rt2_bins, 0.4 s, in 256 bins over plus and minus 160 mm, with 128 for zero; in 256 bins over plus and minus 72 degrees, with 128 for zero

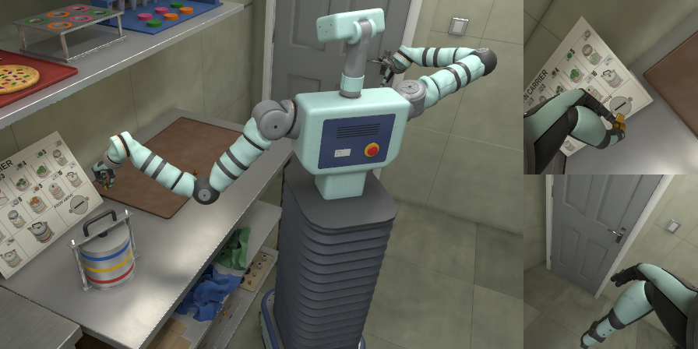R 453 -381 1172, 22 26 -94, 77 -63 0, 81, tips 13 -10 103, 18 89 104, 3 90 105. L 146 766 1012, 1 0 -100, -44 -90 0, 4, tips 13 -27 104, 13 -51 105, 5 -38 53. Base. Camera -1093 566 1884, 79 -22 -57, -24 -97 4

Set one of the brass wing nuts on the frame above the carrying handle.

0 128 127 128 128 128 128 0 128 128 128 128 128 128 128 128 128 128 127 128 128 128 128 255 128 128 128 128 128 128 128 128 128 104 139 139
